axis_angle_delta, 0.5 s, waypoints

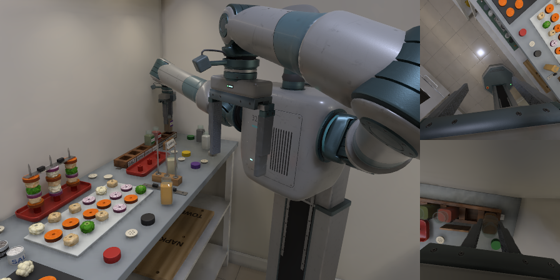R -76 -947 108, 0 0 -100, -85 -53 0, 43. L 349 94 329, 0 0 -100, 0 -100 0, 128. Base. Camera 740 508 563, -58 -75 -32, -79 61 2

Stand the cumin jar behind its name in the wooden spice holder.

right position: -0.1 0.0 -3.1; gripper: 3.5
left position: 0.0 0.0 0.0; rotation: -0.95 0.29 -0.08 0.1
base: 0.0 0.0 0.0
